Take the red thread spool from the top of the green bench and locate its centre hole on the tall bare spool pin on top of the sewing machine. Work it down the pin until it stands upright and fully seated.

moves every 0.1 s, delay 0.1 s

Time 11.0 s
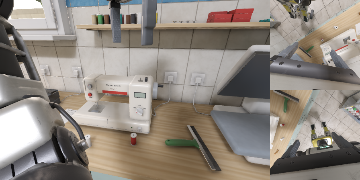C524 R547504267500600500556500417110e562471199 L499504321500600500444500583110e437483309

hold
L495505505502494498500
L488513513506484495500
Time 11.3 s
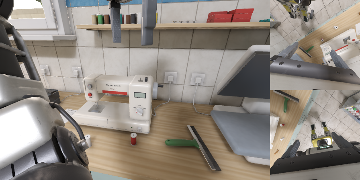C524 R547504267500600500556500417110e562471199 L499504322500600500443500582110e437483309

L480522522511473491500
L475530529514465487492e459535495
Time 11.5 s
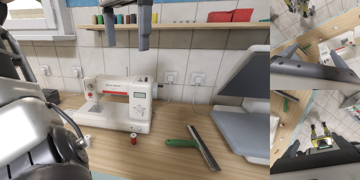C524 R547504267500600500556500417110e562471199 L496508325504600507432498573110e433486309

L475535532514460485500e459540492
L477537532513459484489e463540489
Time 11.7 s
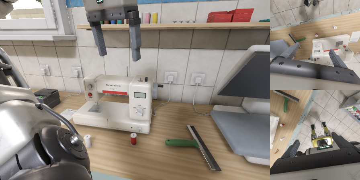C524 R547504267500600500556500417110e562471199 L491515332511597519414500551102e425493308

L479538530511460483500e468538485
L482538528508462481490e472533480
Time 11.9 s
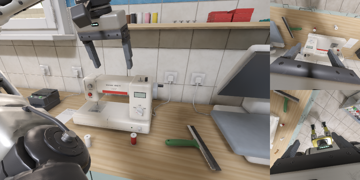C524 R547504267500600500556500417110e562471199 L486523338515594532403507524091e417502306

L485540525504464480500e476529477
L488542523501466478490e480525474
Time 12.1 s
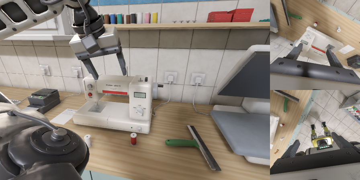C524 R547504267500600500556500417110e562471199 L482534346519588543404525491081e408513299

L492544521497468476500e483531481
L496546518492469473489e486533485
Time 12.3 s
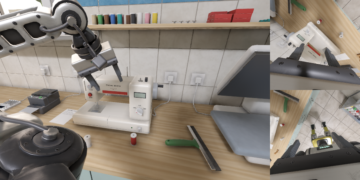C524 R547504267500600500556500417110e562471199 L480541349523586546411537475071e406515297

L502549516488470471500e490526486
L506551513485470470490e492520486
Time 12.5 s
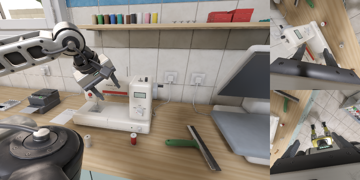C524 R547504267500600500556500417110e562471199 L480553353532583546434554449060e403525292

L512553510481471469500
L518554507477472468492
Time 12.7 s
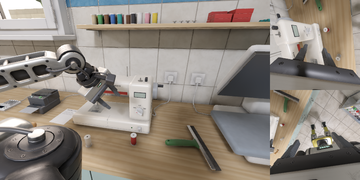C524 R547504267500600500556500417110e562471200 L482561355539581544453559434050e402527291

L523555505473472469500
L527555503470473471500
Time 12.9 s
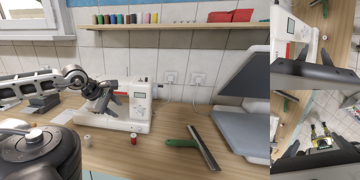C524 R547504267500600500556500417110e562471199 L486573357550577539481553418042e402530291

L528551502469476476500e507512528
L526544501471479481500e511512531
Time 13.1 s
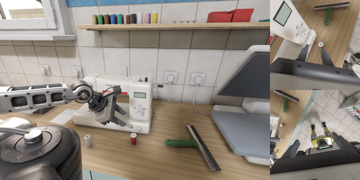C524 R547504267500600500556500417110e562471199 L493585357559574532507535406042e402532295

L522534500477483486500
L516524500484488491500
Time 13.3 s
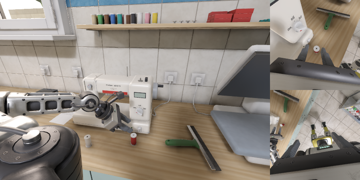C524 R547504267500600500556500417110e562471199 L498593357564572526524513404042e405535302

L508514500490494496500
L503506500496498499500
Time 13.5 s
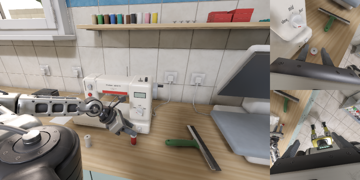C524 R547504267500600500556500417110e562471199 L501597357567571524532502405042e407536307

L500501500
hold
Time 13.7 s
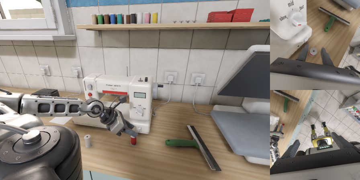C524 R547504267500600500556500417110e562471199 L502598357567571523533500405042e407536308

L499499500500500500500
hold
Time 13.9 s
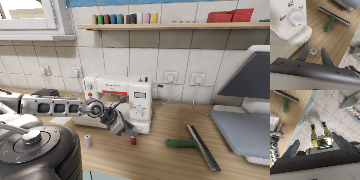C524 R547504267500600500556500417110e562471199 L501598357567571523532500405042e407536308

L501502501
L503510501
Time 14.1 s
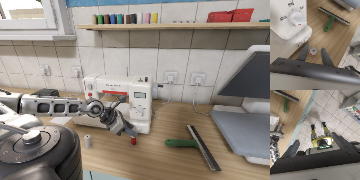C524 R547504267500600500556500417110e562471199 L501598357567571523533500405042e407536308

L505519502
L506525503
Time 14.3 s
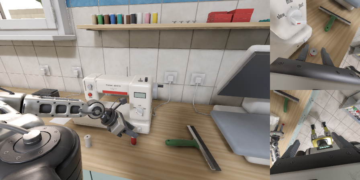C524 R547504267500600500556500417110e562471200 L502601357567571523532500405042e408536309

L506527503e510505517
L505523502
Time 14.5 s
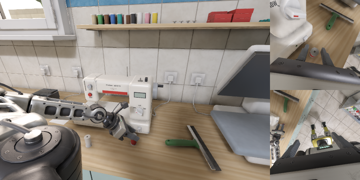C524 R547504267500600500556500417110e562471199 L504607358567571523532500405042e410536313

L504515502
L502507501
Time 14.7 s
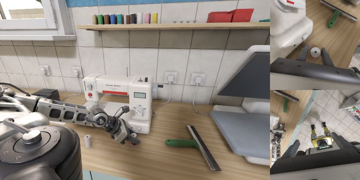C524 R547504267500600500556500417110e562471199 L505611358567571523532500405042e412537316

hold
hold
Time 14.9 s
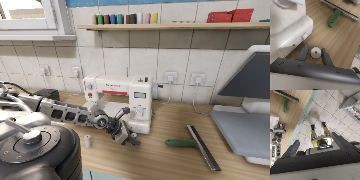C524 R547504267500600500556500417110e562471199 L505612359567571523533500405042e413538317

L500500500500500500460
L500500500500500500460
L500500500500500500469
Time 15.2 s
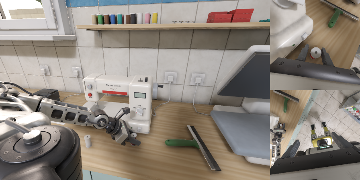C524 R547504267500600500556500417110e562471199 L505612359567571523533500405031e413538317

hold
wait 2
L500489500
